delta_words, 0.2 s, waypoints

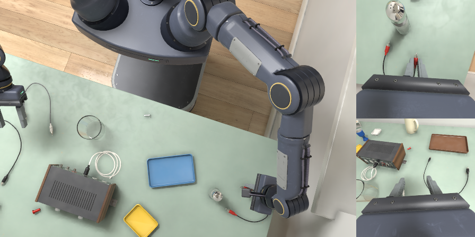R -506 945 126, 0 65 -76, -100 0 1, 58. L 238 1036 -81, -27 96 7, 24 0 97, 10. Base. Camera 1082, 1 99 15, 100 -1 0

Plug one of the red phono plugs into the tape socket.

R right 0 L left 1 up 2 tipaway 0 close 10 B500500500
